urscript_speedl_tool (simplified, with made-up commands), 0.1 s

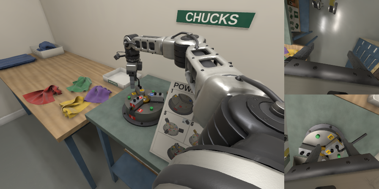R -45 356 611, 0 100 -1, 10 0 100, 72. L -366 52 -45, 0 100 0, -61 0 -80, 110. Base. Head -53 36. Camera 1359, 0 58 81, 100 0 0

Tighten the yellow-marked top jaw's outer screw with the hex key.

right: speedl(in_tool([-0.179, -0.020, 0.002, 0.04, 0.00, -0.27]), a=5)
right: rq_move(88)
left: speedl(in_tool([0.000, 0.000, 0.000, 0.00, 0.00, 0.00]), a=5)
left: rq_move(0)
set_base([0.000, 0.000, 0.00])
set_head([0.00, 0.00])
